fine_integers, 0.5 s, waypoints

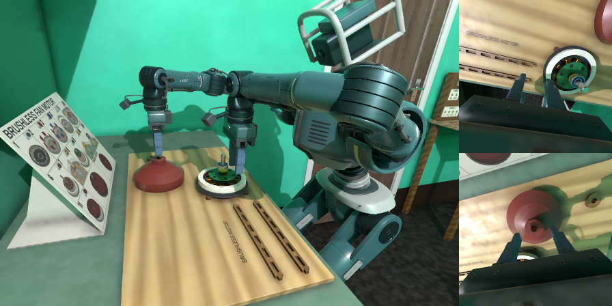R 570 -123 126, 0 0 -100, 0 -100 0, 60. L 384 79 138, 0 -1 -100, 0 -100 1, 40. Base. Camera 611 671 431, -31 -87 -38, -95 31 5
56988,-12260,12611,-31405,-45,39,6037,38429,7902,13819,31339,-5,63,3989,0,0,0

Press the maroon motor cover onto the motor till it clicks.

57038,-11891,11621,-31376,-33,21,6037,38468,19375,11702,31381,-1,15,3989,-15,-9,0
